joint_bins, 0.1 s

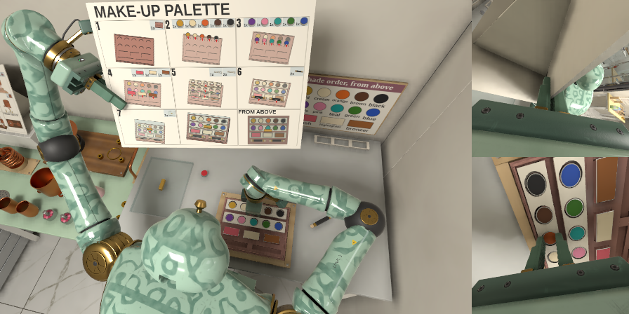R joints 116 24 -94 117 -114 104 -40, 441 -55 33, 0 0 -100, -99 -16 0, 20. L joints 140 45 -52 65 -97 151 -49, 406 248 496, -9 -80 -59, -83 -27 49, 3. Torso joints 208. Base. Camera 118 -154 935, 47 22 -86, 35 -93 -5

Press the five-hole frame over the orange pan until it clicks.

131 128 130 128 131 130 127 46 128 128 129 129 128 128 129 0 128 128 128 128
